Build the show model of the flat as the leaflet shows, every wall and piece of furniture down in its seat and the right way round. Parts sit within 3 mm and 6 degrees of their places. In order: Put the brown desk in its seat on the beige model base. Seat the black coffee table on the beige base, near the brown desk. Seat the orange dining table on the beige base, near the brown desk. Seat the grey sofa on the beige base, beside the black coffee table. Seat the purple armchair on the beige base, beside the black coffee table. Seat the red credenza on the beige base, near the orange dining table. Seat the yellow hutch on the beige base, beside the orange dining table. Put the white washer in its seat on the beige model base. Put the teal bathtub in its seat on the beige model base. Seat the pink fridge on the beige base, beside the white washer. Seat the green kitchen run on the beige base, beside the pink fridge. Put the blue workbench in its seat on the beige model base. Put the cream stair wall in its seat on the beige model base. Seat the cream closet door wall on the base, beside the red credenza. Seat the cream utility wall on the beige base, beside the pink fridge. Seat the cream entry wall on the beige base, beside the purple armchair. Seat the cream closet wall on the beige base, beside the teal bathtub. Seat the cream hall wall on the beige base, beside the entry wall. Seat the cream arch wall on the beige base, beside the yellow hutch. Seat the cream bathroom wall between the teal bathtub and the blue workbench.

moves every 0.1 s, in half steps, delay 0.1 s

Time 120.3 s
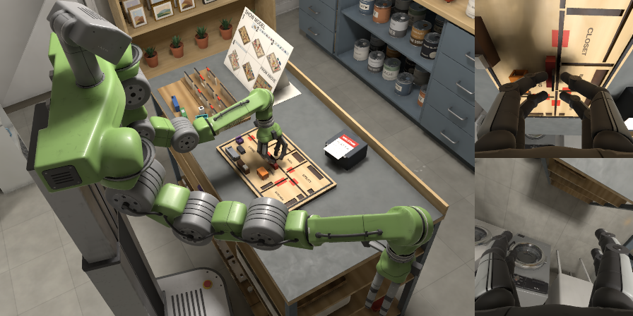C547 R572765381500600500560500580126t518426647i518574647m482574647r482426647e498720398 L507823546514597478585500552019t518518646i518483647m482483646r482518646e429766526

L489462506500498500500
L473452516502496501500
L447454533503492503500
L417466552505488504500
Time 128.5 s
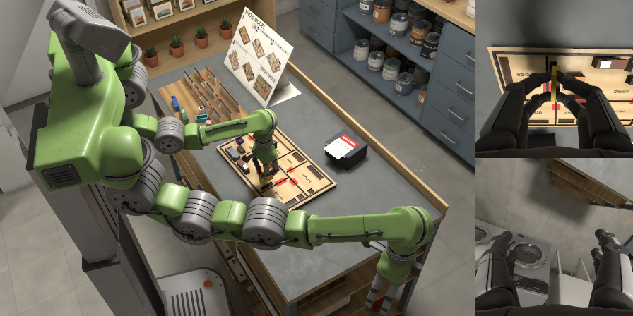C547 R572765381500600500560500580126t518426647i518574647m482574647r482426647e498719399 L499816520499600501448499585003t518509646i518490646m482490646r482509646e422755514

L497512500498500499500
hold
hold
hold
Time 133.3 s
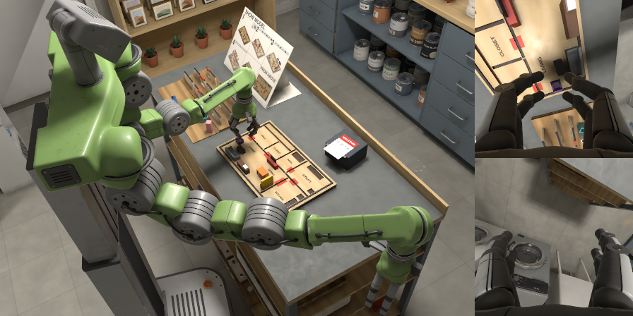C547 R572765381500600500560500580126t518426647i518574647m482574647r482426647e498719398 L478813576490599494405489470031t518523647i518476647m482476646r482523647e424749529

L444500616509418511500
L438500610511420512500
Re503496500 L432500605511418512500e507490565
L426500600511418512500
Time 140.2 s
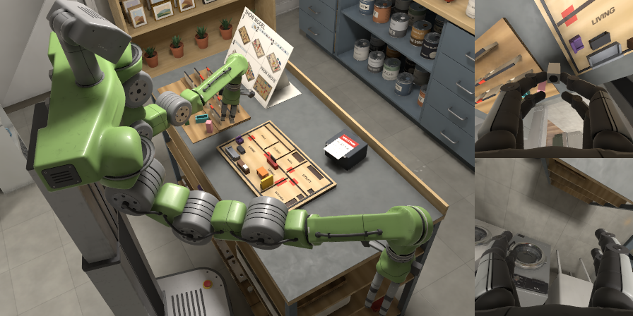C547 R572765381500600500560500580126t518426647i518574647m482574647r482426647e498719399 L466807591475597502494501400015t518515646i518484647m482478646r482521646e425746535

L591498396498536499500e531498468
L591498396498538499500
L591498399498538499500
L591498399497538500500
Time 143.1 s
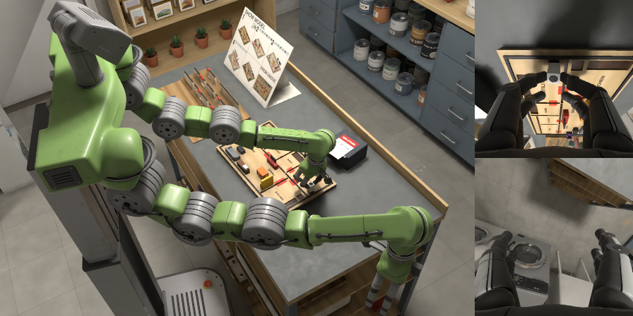C547 R572765381500600500560500580126t518426647i518574647m482574647r482426647e498719399 L537823515488597521414500449015t518515646i518484647m482478646r482521646e470741508

hold
hold
hold
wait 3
L496500499502496494500
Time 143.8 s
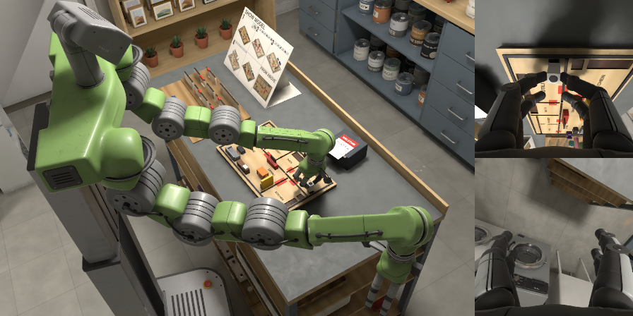C547 R572765381500600500560500580126t518426647i518574647m482574647r482426647e498719399 L536823515488597521414500449015t518515646i518484647m482478646r482521646e469742508

L495502496504494490500
L495504496
L497504500
L499506502
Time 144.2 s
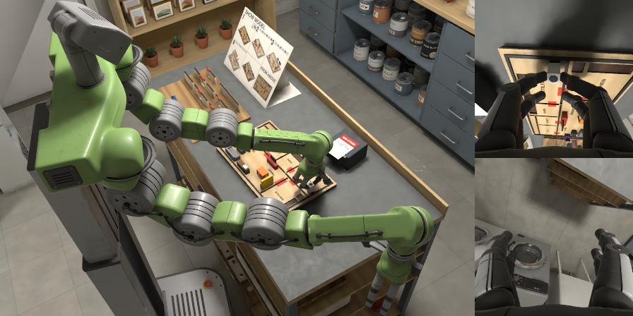C547 R572765381500600500560500580126t518426647i518574647m482574647r482426647e498719399 L536824514491597522415504447015t518515646i518484647m482478646r482521646e467744507

L496508502
L496506502
L496506502
L496506502
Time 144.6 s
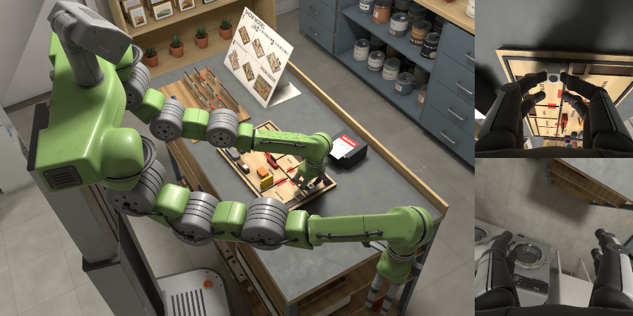C547 R572765381500600500560500580126t518426647i518574647m482574647r482426647e498719399 L536826514491597522415504447015t518515646i518484647m482478646r482521646e467744507

L496504502
hold
hold
hold
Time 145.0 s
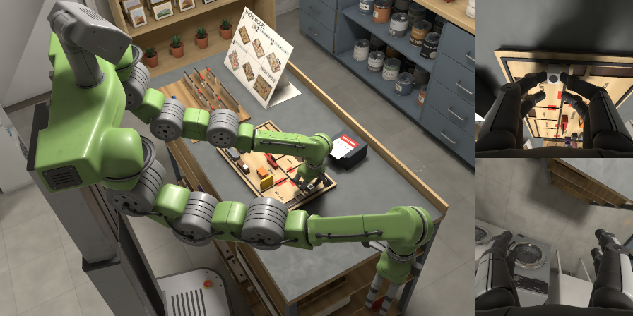C547 R572765381500600500560500580126t518426647i518574647m482574647r482426647e498719399 L536827514491597522415504447015t518515646i518484647m482478646r482521646e467744507

Lt500500501i500501500
Lt500499500i500500501
Lt500501500i500499500m500499500r500501500
L496500502t500501499i500499499m500498500r500502500
Lt500502499i500498499m500497500r500503500
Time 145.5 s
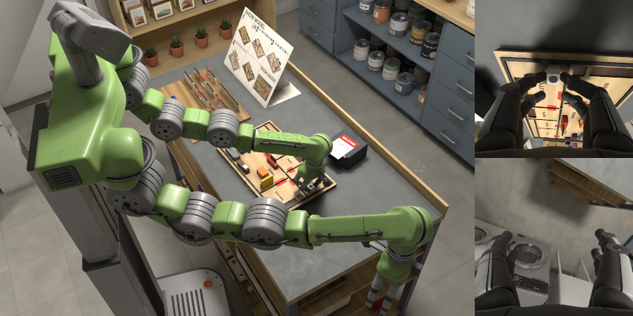C547 R572765381500600500560500580126t518426647i518574647m482574647r482426647e498719399 L536827514491597522415504447019t518516647i518482648m482478646r482522647e467744507

Lt500503500i500497500m500496500r500504500
Lt500509500i500491500m500493500r500507500
Li500493500m500495500r500504500
Lm500499500r500501500
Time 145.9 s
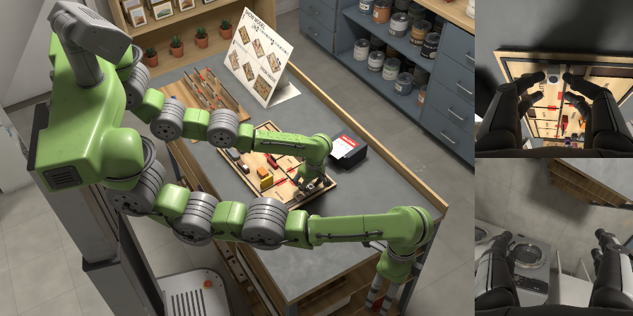C547 R572765381500600500560500580126t518426647i518574647m482574647r482426647e498719399 L536827514491597522415504447031t518523646i518476647m482472646r482527647e467744507

Lm500502500
hold
L496500502r500499500
hold
L497498500
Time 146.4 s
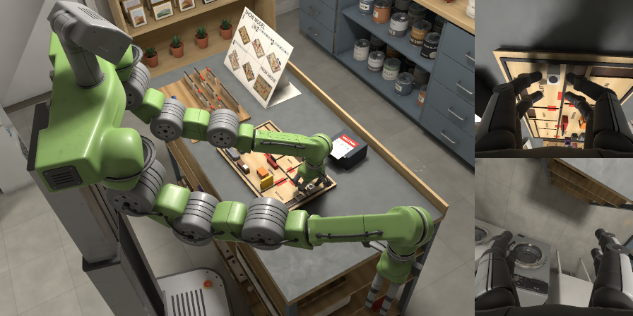C547 R572765381500600500560500580126t518426647i518574647m482574647r482426647e498719399 L536827514491597522415504447037t518526646i518474647m482473646r482527647e467744507

L497496500
L496496502
L495490503
L495478503
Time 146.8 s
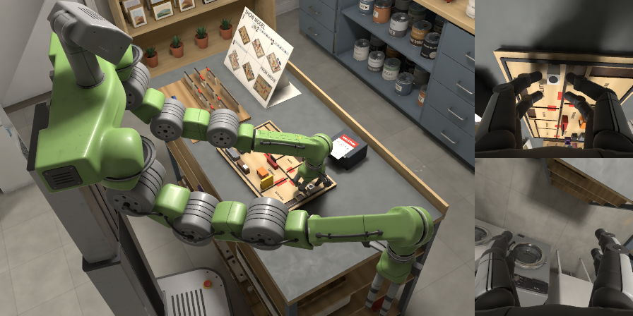C547 R572765381500600500560500580126t518426647i518574647m482574647r482426647e498719399 L536827514491597522415504447037t518526646i518474647m482473646r482527647e467744507

L488462511498504499500
L475444523497512500500
L455438543496522505500e450512523
L433446567493532508500e434526533
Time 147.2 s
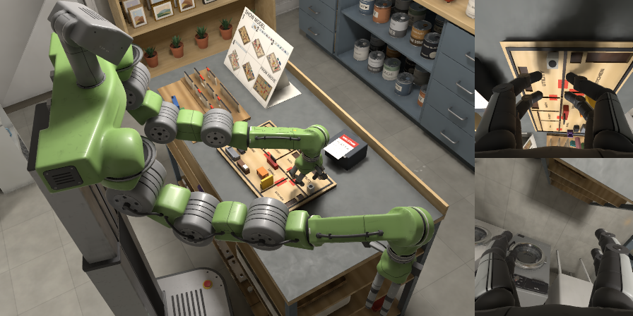C547 R572765381500600501560500580126t518426647i518574647m482574647r482426647e498719399 L533818517493597521412504452037t518526646i518473647m482473646r482527647e462745509

L418464585492540509500
L408482592492546509500
L405494595492548509500
L405500595492550509500
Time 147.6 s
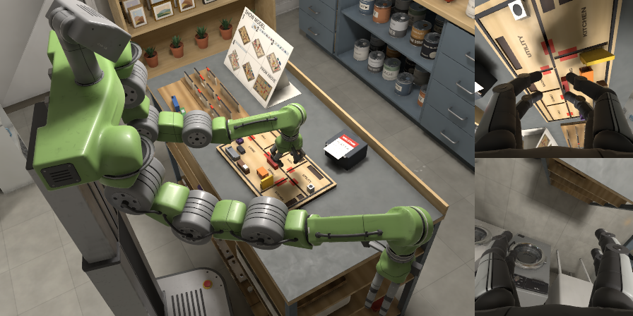C547 R572765381500600500560500580126t518426647i518574647m482574647r482426647e498719399 L516811534494598518402497481037t518526646i518473647m482473646r482527647e445751516

L407504594492550509500
L408504595492550506500
L405504595492550506500
L405502595493550508500
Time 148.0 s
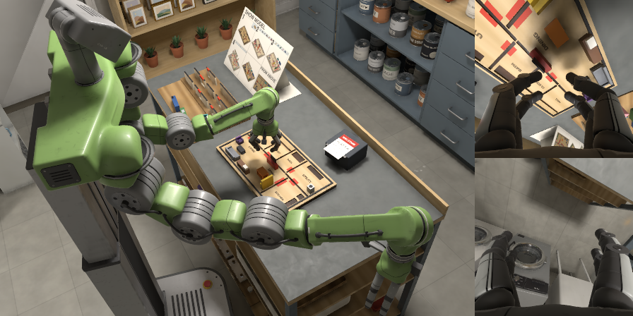C547 R572765381500600501560500580126t518426647i518574647m482574647r482426647e498719399 L497811554496599513402493517037t518526646i518473647m482473646r482527647e429757521

L405504595495548506500
L407504594493548505500
L407504594493550505500
L407502594495550503500
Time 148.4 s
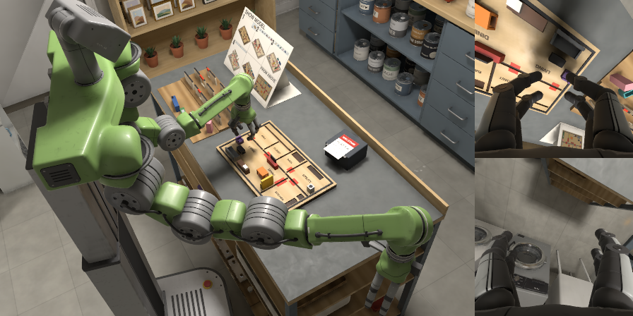C547 R572765381500600500560500580126t518426647i518574647m482574647r482426647e498719399 L478812574497600509415492552037t518526646i518473647m482473646r482527647e418760523

Re502498501 L407504594495550503500e486520525
L408502595495550503500
L405502595495550503500
L408500595496550502500
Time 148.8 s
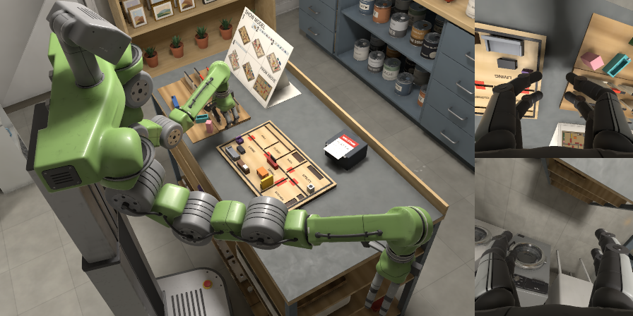C547 R572765381500600500560500580126t518426647i518574647m482574647r482426647e498719399 L459812594498600505439495579037t518526646i518473647m482473646r482527647e415764528

L409506591496550502500
L413508586497546500500
L424508577497540500500
L436512564497534500500
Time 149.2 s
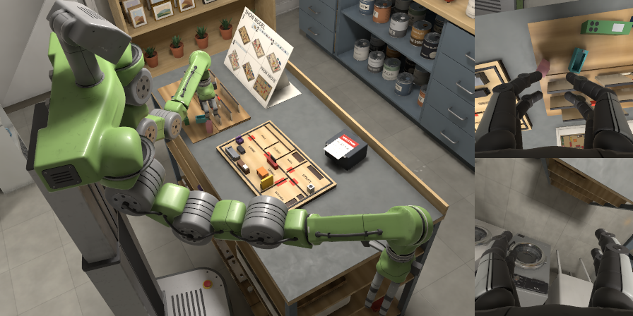C547 R572765381500600500560500580126t518426647i518574647m482574647r482426647e498718399 L440814612500600502470498595037t518526646i518473647m482473646r482527647e413764539

L451514550497526500500
L465516533500518500500
L480514520502510501500
L491512508502504501500
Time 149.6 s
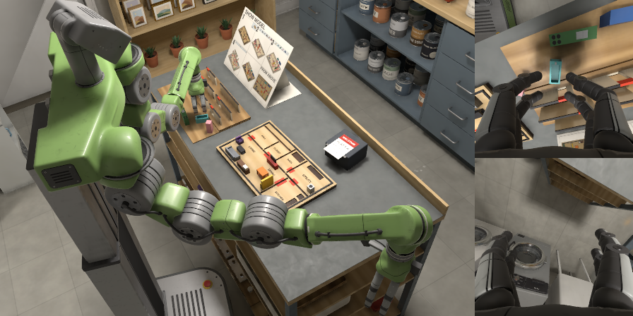C547 R572765381500600500560500580126t518426647i518574647m482574647r482426647e498718399 L431817621500600499488501599037t518526646i518473647m482473646r482527647e412764547

hold
L498502499
L498500499
hold
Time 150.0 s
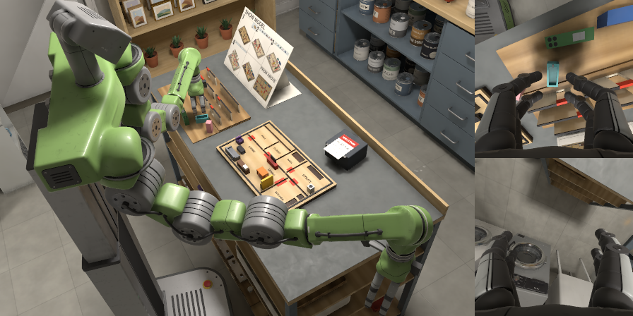C547 R572765381500600500560500580126t518426647i518574647m482574647r482426647e498718399 L431818622500600500488500599037t518526646i518473647m482473646r482527647e412764548

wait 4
L500500497
L501500496
hold
hold
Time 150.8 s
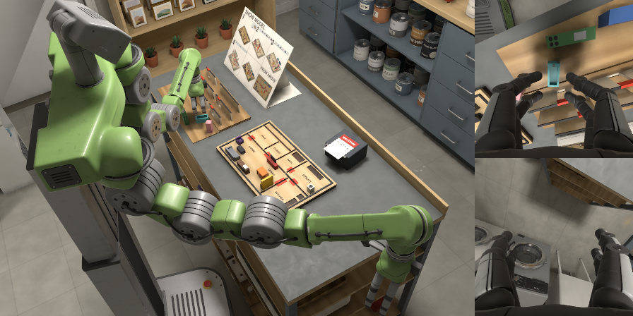C547 R572765381500600500560500580126t518426647i518574647m482574647r482426647e498718399 L431819622500600500488500599037t518526646i518473647m482473646r482527647e412765548

hold
L497508500
L498522499
L500540497
L500548497500502500500
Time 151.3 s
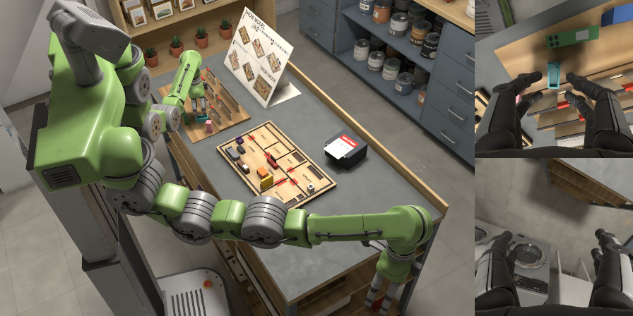C547 R572765381500600500560500580126t518426647i518574647m482574647r482426647e498718399 L431822622500600500488500599037t518526646i518473647m482473646r482527647e412765548

L497544497
L498534499
L498520499
L498510499
